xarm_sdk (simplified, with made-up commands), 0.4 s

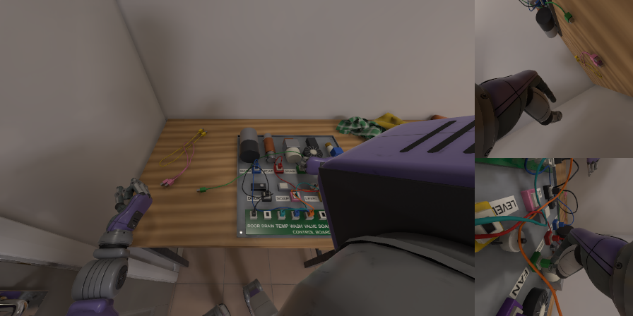R 317 -468 897, 69 -31 -66, 44 90 3, 0, tips 13 40 123, 16 56 125, 6 44 68, -10 41 60. L 457 139 1000, 98 22 4, -21 98 -5, 12, tips 15 -27 124, 15 -66 125, 6 -43 74, -10 -40 66. Base. Head -28 50. Camera 96 -34 1409, 57 -30 -76, -47 -88 0
right.set_servo_cartesian([317.2, -467.8, 896.8, 177.6, 49.0, 152.2])
right.set_gripper_position(0)
right.move_thumb(13.5, 40.2, 122.8)
right.move_index(16.0, 56.5, 125.3)
right.move_middle(6.3, 44.1, 67.5)
right.move_ring(-9.8, 41.3, 60.0)
left.set_servo_cartesian([456.8, 139.2, 999.7, -52.6, 86.1, -40.3])
left.set_gripper_position(109)
left.move_thumb(14.8, -27.5, 124.0)
left.move_index(14.9, -66.4, 125.3)
left.move_middle(6.5, -43.2, 74.0)
left.move_ring(-9.8, -40.3, 65.8)
base.move(0.0, 0.0, 0.0)
head.move(-28.0, 49.9)

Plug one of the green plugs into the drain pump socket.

right.set_servo_cartesian([315.8, -469.9, 888.7, 178.3, 48.2, 152.6])
right.set_gripper_position(4)
right.move_thumb(16.6, 52.0, 118.5)
right.move_index(19.0, 40.6, 119.0)
right.move_middle(6.2, 44.0, 67.1)
right.move_ring(-9.8, 42.3, 58.3)
left.set_servo_cartesian([457.5, 137.4, 999.7, -51.9, 86.2, -39.6])
left.move_thumb(14.8, -27.4, 124.0)
left.move_index(14.8, -66.0, 125.9)
left.move_middle(6.4, -43.3, 74.2)
left.move_ring(-9.8, -40.3, 65.9)
